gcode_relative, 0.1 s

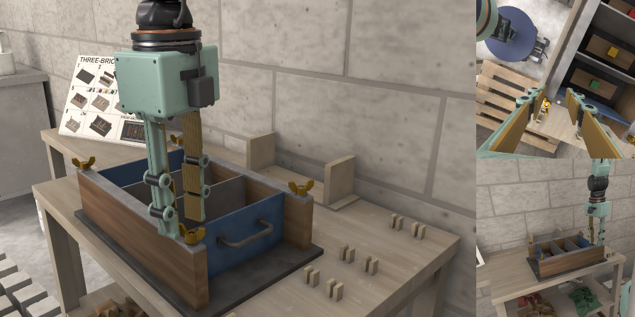R 510 -162 151, 0 -2 -100, 98 19 0, 48. Base. Camera 164 -610 448, 68 65 -35, 69 -73 -2

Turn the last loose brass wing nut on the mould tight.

G91 G1 X11.2 Y-0.6 Z-0.4 A0.5 B-0.3 C1.7 S47.8
